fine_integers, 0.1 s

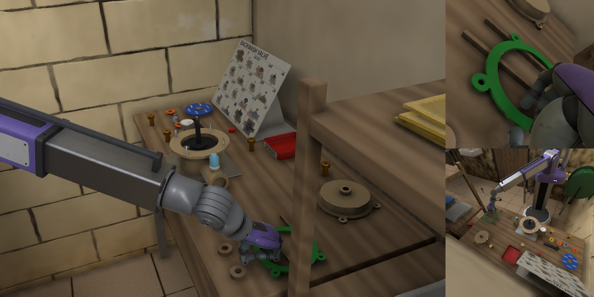R 608 -520 5, 0 0 -100, 98 -21 0, 11, tips 17 27 104, 18 69 105, 6 36 87, -9 31 79, -18 32 71. Base. Camera 170 -1062 694, 47 73 -49, 83 -56 -4
60806,-52037,467,-24457,-19717,29,1069,1743,2687,10407,1770,6882,10538,625,3630,8674,-863,3141,7866,-1843,3183,7064,0,0,0

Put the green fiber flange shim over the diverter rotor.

60802,-52031,487,-24457,-19701,29,726,1743,3087,10407,1771,6482,10538,616,3609,8645,-877,3119,7771,-1807,3205,7103,7,-2,-3
